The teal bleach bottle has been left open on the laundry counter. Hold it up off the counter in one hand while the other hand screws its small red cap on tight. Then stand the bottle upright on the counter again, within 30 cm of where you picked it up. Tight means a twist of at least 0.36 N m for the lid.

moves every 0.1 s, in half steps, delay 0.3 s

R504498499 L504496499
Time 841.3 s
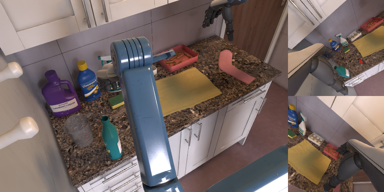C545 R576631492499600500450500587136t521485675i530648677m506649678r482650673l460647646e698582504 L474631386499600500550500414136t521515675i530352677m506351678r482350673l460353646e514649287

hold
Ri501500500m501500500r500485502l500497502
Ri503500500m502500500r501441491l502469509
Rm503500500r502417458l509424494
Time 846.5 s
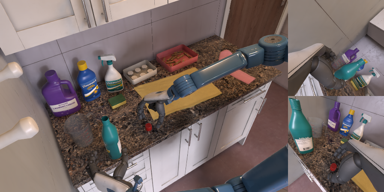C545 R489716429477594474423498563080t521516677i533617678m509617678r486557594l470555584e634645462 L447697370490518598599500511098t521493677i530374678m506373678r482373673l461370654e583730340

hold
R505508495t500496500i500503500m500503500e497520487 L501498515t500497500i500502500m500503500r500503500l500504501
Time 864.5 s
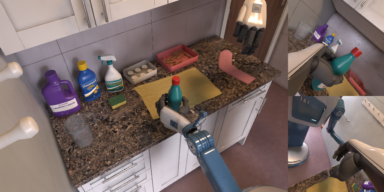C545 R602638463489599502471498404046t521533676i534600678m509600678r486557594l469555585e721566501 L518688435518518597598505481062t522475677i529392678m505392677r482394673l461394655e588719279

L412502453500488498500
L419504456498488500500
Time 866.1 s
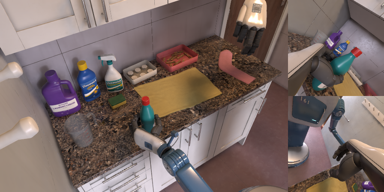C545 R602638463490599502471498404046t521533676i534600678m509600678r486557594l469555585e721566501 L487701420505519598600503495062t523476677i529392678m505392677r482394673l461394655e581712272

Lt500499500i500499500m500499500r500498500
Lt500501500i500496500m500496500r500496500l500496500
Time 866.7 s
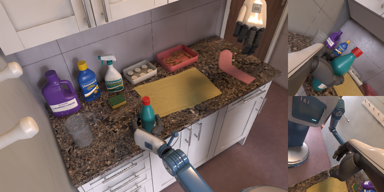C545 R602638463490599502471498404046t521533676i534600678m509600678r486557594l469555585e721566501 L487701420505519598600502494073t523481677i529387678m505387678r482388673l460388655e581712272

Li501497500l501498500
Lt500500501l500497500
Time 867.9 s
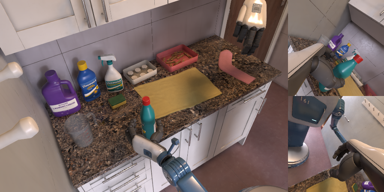C545 R602638463489599501471498404046t521533676i534600678m509600678r486557594l469555585e721566501 L486695404505519598600502495090t521489676i530378678m505378678r482377673l461374655e581699256

L500480463
L501486474
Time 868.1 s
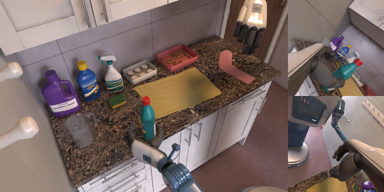C545 R602638463489599502471498404046t521533676i534600678m509600678r486557594l469555585e721566501 L486692397505519598600502495090t521489676i530378678m505378678r482377673l461374655e581692249

R504498499
L503496495
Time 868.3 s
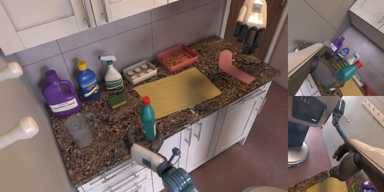C545 R602638463489599501471498404046t521533676i534600678m509600678r486557594l469555585e721566501 L485690394505519598600502495090t521489676i530378678m505378678r482377673l461374655e581689247

hold
hold
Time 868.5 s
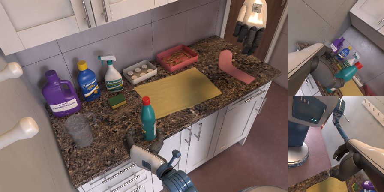C545 R602638463490599501471498404046t521533676i534600678m509600678r486557594l469555585e721566501 L485689392505519598600502494090t521489676i530378678m505378678r482377673l461374655e581685244

hold
hold
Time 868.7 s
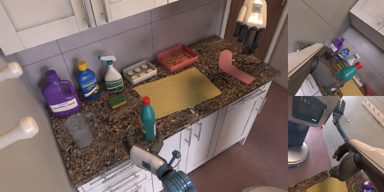C545 R602638463490599502471498404046t521533676i534600678m509600678r486557594l469555585e721566501 L485689392505519598600503494090t521489676i530378678m505378678r482377673l461374655e581685243

hold
hold
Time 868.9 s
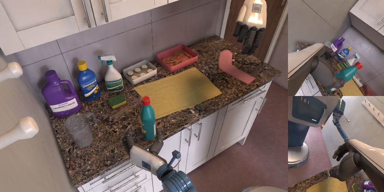C545 R602638463490599502471498404046t521533676i534600678m509600678r486557594l469555585e721566501 L485689392505519598600502494090t521489676i530378678m505378678r482377673l461374655e581685243

hold
hold
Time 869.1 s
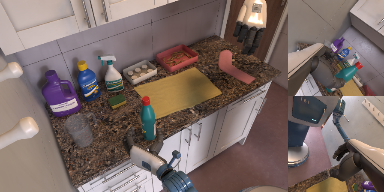C545 R602638463490599502471498404046t521533676i534600678m509600678r486557594l469555585e721566501 L485689392505519598600502494090t521489676i530378678m505378678r482377673l461374655e581685243

hold
hold
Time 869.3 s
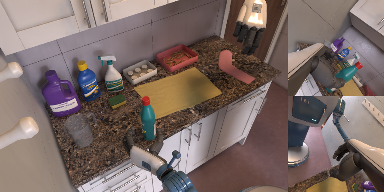C545 R602638463490599502471498404046t521533676i534600678m509600678r486557594l469555585e721566501 L485689391505519598600502494090t521489676i530378678m505378678r482377673l461374655e581685243

hold
hold
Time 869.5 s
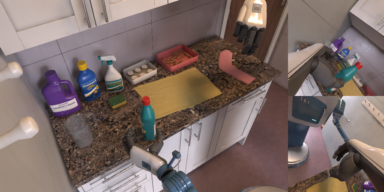C545 R602638463490599502471498404046t521533676i534600678m509600678r486557594l469555585e721566501 L485689392505519598600502494090t521489676i530378678m505378678r482377673l461374655e581685243

done
